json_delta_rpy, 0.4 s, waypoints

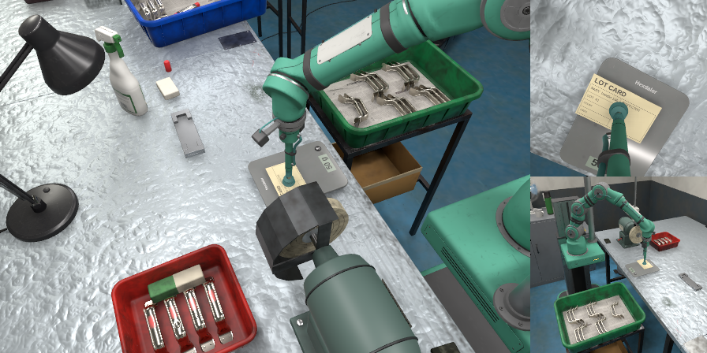R 406 433 873, 1 0 -100, 80 60 1, 0. Camera -167 677 1661, 60 -19 -77, -36 -93 -5

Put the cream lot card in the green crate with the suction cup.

{"arm": {"position": {"x": 46.2, "y": -41.5, "z": 67.0}, "rotation": {"roll": 17.4, "pitch": -12.9, "yaw": -13.0}}}
